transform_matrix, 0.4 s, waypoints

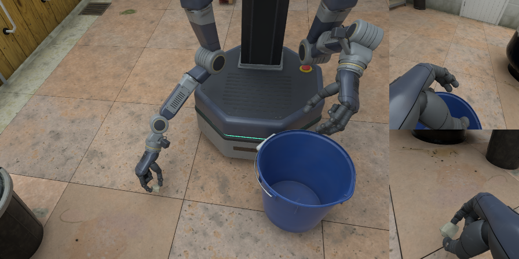R 451 -336 77, 32 33 -89, 70 -72 -2, 15, tips 15 27 124, 15 68 126, 7 44 65, -10 42 58, -21 41 52. L 404 156 455, 32 -66 -68, -90 -44 0, 55, tips 15 -11 124, 24 -81 126, 6 -81 125, -10 -40 66, -22 -39 60. Camera 959 20 1020, -63 -21 -74, -21 97 -10
right matrix: 0.640 0.697 0.323 0.451 0.613 -0.716 0.333 -0.336 0.464 -0.016 -0.886 0.077; gripper: 0.015; thumb: 0.015 0.027 0.124; index: 0.015 0.068 0.126; middle: 0.007 0.044 0.065; ring: -0.010 0.042 0.058; little: -0.021 0.041 0.052
left matrix: 0.299 -0.899 0.321 0.404 -0.615 -0.438 -0.656 0.156 0.730 -0.001 -0.684 0.455; gripper: 0.055; thumb: 0.015 -0.011 0.124; index: 0.024 -0.081 0.126; middle: 0.006 -0.081 0.125; ring: -0.010 -0.040 0.066; little: -0.022 -0.039 0.060

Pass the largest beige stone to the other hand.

right matrix: 0.545 0.790 0.282 0.460 0.685 -0.613 0.394 -0.284 0.484 -0.021 -0.875 0.149; gripper: 0.000; thumb: 0.016 0.035 0.122; index: 0.017 0.058 0.124; middle: 0.007 0.045 0.065
left matrix: 0.504 -0.815 0.285 0.442 -0.442 -0.528 -0.725 0.149 0.742 0.240 -0.627 0.444; gripper: 0.047; thumb: 0.015 -0.018 0.124; index: 0.023 -0.076 0.125; middle: 0.006 -0.076 0.125; ring: -0.010 -0.040 0.065; little: -0.021 -0.039 0.059
